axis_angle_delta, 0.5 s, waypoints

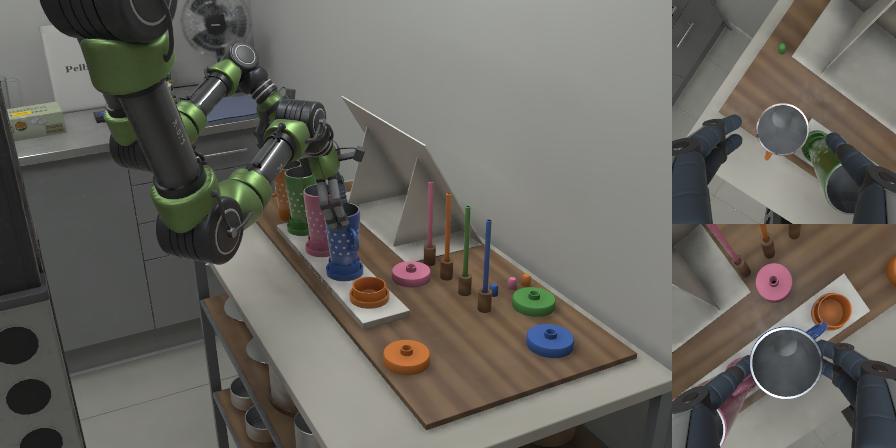R 507 114 1066, 22 -13 -97, -52 -85 0, 63, tips 0 -39 145, 12 42 146, -12 42 146. L 515 457 1087, 22 13 -97, 50 -87 0, 91, tips 0 55 145, 12 -54 147, -12 -53 147. Base. Camera -38 -1155 1698, 35 83 -43, 91 -40 -4

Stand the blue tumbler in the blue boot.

right position: 0.0 0.0 -0.1; gripper: 4.9; thumb: 0.0 0.6 0.0; index: 0.0 -0.5 0.0; middle: 0.0 -0.5 0.0
left position: 0.0 0.0 -1.0; gripper: 8.5; thumb: 0.0 -0.5 0.0; index: 0.0 0.4 0.0; middle: 0.0 0.4 0.0
